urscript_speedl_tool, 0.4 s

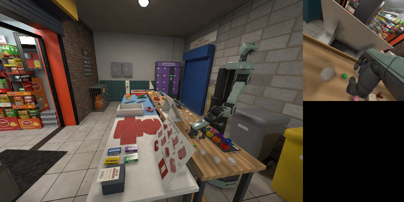R 364 503 676, 1 100 0, -100 1 9, 16, tips 22 32 129, 23 81 131, 8 52 89, -13 49 80. Base. Camera 565, 1 28 96, 100 -2 0

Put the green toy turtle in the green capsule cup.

speedl(in_tool([0.006, 0.009, 0.045, 0.00, 0.00, 0.00]), a=5)
rq_move(220)
set_thumb([0.000, 0.000, 0.000])
set_index([0.000, 0.000, 0.000])
set_middle([0.000, 0.000, 0.000])
set_ring([0.000, 0.000, 0.000])
set_base([0.000, 0.000, 0.000])
